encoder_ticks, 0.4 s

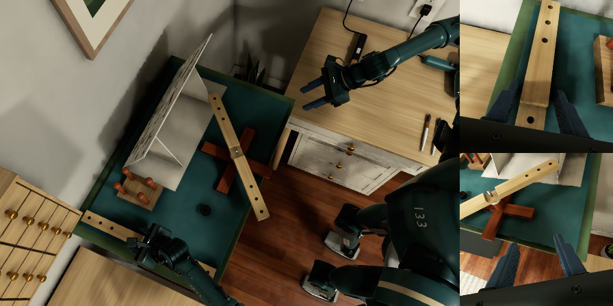R joints 88 75 -89 132 -114 49 33, 457 -203 191, 60 38 -70, 54 -84 0, 48. L joints 63 41 -70 58 49 -41 -148, 704 381 31, 69 9 -72, 10 -99 -3, 50. Torso joints 468. Base. Camera 374 374 1117, 19 -32 -93, -87 -49 -2
3049,2896,1033,3545,749,2609,2425,48,2761,2519,1249,2712,2603,1581,369,50,468,0,0,2048

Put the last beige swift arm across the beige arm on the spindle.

3049,2897,1033,3545,749,2609,2425,48,2760,2518,1249,2714,2594,1578,380,10,468,0,0,2048
